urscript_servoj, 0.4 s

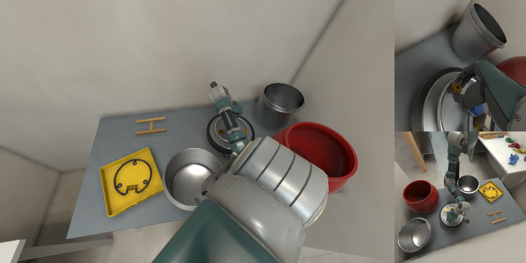R joints 1 26 32 93 -17 -105 81, 313 -576 102, -1 0 -100, -52 -86 0, 18, tips 14 31 124, 24 65 126, 6 62 125, -10 42 56, -22 41 51. Torso joints 774. Base. Head -48 56. Camera 98 -58 734, 37 -41 -83, -74 -67 0
servoj([0.0256, 0.4460, 0.5557, 1.6197, -0.2982, -1.8394, 1.4210])
rq_move(208)
set_thumb([0.014, 0.031, 0.124])
set_index([0.024, 0.065, 0.126])
set_middle([0.006, 0.062, 0.125])
set_ring([-0.010, 0.042, 0.056])
set_little([-0.022, 0.041, 0.051])
set_torso([0.774])
set_base([0.000, 0.000, 0.0000])
set_head([-0.8382, 0.9764])

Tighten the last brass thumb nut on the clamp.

servoj([-0.0984, 0.4634, 0.5678, 1.7145, -0.1807, -1.6893, 1.2443])
rq_move(199)
set_thumb([0.015, 0.028, 0.124])
set_index([0.024, 0.066, 0.126])
set_middle([0.006, 0.063, 0.125])
set_ring([-0.011, 0.043, 0.056])
set_little([-0.021, 0.041, 0.052])
set_base([0.000, 0.000, 0.0002])
set_head([-0.8371, 0.9764])
